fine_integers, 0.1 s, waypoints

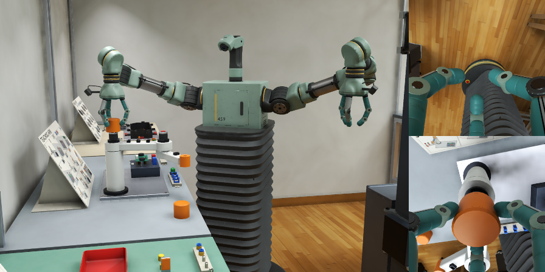R 546 -338 276, 1 -1 -100, -98 18 -1, 47, tips 0 -33 146, 27 15 146, -26 15 146. L 420 519 298, 0 -1 -100, 95 -31 0, 34, tips 0 25 147, 22 -13 147, -21 -12 147. Base. Camera 1975 530 522, -93 -33 -18, -33 94 -1
54617,-33835,27636,-20060,24149,-167,4685,0,-3256,14611,2738,1519,14618,-2618,1544,14591,41982,51908,29763,25365,18489,-75,3384,0,2488,14655,2168,-1279,14687,-2145,-1225,14693,0,0,0

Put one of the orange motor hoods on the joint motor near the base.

54628,-33865,24234,-20059,24129,-329,3299,0,-1090,13774,195,-139,13318,-78,20,13302,42032,51963,29717,25367,18492,-71,3460,0,2573,14719,2164,-1269,14692,-2150,-1190,14650,-8,10,3
